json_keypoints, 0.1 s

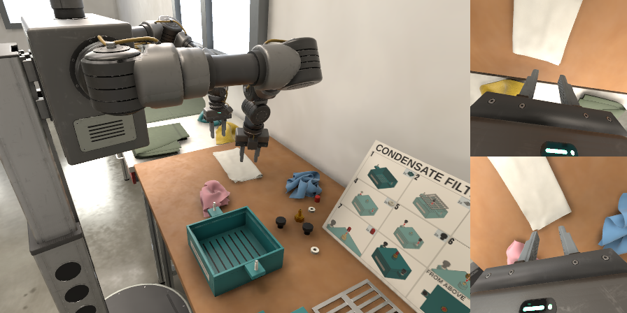R 514 -50 923, 6 23 -97, 86 -50 -7, 40. L 545 220 907, -1 0 -100, -98 17 1, 40. Base. Camera -50 -816 1454, 48 73 -48, 83 -55 0
{"right": {"points": [506.8, -78.1, 1039.6, 487.8, -35.0, 925.2, 539.5, -65.1, 921.0]}, "left": {"points": [545.4, 220.8, 1027.5, 515.1, 225.5, 907.7, 574.0, 215.1, 907.3]}, "base": [0.0, 0.0, 0.000]}

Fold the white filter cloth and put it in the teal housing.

{"right": {"points": [508.9, -73.7, 1033.3, 492.8, -28.8, 919.1, 538.9, -66.7, 913.5]}, "left": {"points": [545.4, 220.7, 1027.4, 515.2, 225.4, 907.6, 574.1, 215.1, 907.3]}}
